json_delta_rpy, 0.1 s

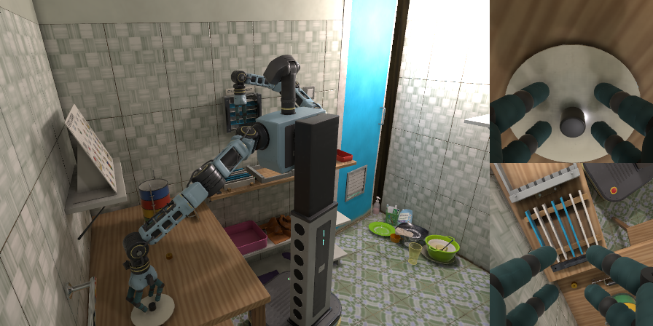R 404 -19 450, 0 0 -100, -80 60 1, 22, tips 19 -19 131, 19 19 131, -19 19 131, -19 -19 131. L -2 764 41, 0 0 -100, 23 -97 0, 35, tips 19 26 131, 19 -25 131, -19 -25 131, -19 25 131. Base. Camera -806 987 817, 71 -60 -37, -66 -75 -5

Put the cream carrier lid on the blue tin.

{"left": {"position": {"x": -0.1, "y": -0.4, "z": -0.7}}}
